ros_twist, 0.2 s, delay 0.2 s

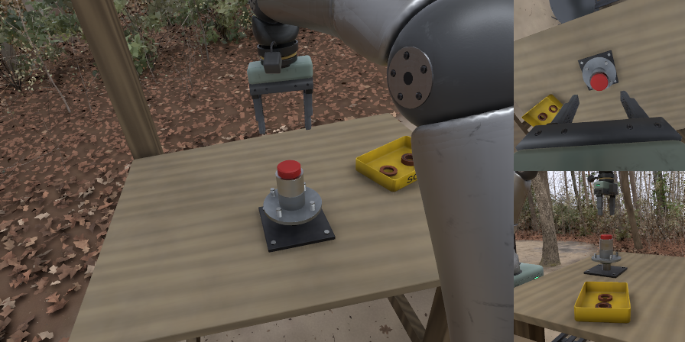R 568 97 261, 1 0 -100, 18 98 0, 78. Base. Camera -8 187 539, 84 -3 -54, -12 -98 -13

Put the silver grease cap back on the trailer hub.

finished: true
